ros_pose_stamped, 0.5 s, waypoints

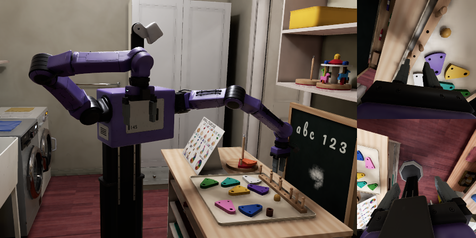R 386 -175 1259, 0 0 -100, 0 -100 0, 94. L 412 633 920, -2 0 -100, -13 -99 0, 36. Base. Camera 1382 -738 1505, -79 58 -21, 59 81 3
right_pose: {position: {x: 0.3862, y: -0.1753, z: 1.2588}, orientation: {x: -1.000, y: -0.001, z: 0.000, w: 0.000}}
right_gripper: {position: 0.0940}
left_pose: {position: {x: 0.4123, y: 0.6328, z: 0.9199}, orientation: {x: 0.998, y: -0.063, z: -0.010, w: 0.002}}
left_gripper: {position: 0.0355}
base: {forward: 0.0000, left: 0.0000, turn_left: 0.000}

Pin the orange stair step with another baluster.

right_pose: {position: {x: 0.3863, y: -0.1748, z: 1.2589}, orientation: {x: -1.000, y: -0.001, z: 0.000, w: 0.000}}
left_pose: {position: {x: 0.4450, y: 0.6195, z: 0.9030}, orientation: {x: 0.996, y: -0.091, z: 0.001, w: 0.001}}
